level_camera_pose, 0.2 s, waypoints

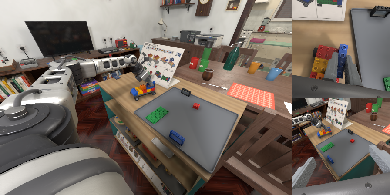R 309 48 25, -17 38 91, 98 -4 21, 110. L 28 338 627, 55 79 28, 47 -1 -88, 14. Base. Head 46 36. Camera 429, 0 59 81, 100 0 0
R577512256483538591598496521110 L507584407555579528547499412014 B500500500 E500500

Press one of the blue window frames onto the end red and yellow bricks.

R577512257 L507589407553580527547499412000 E499498
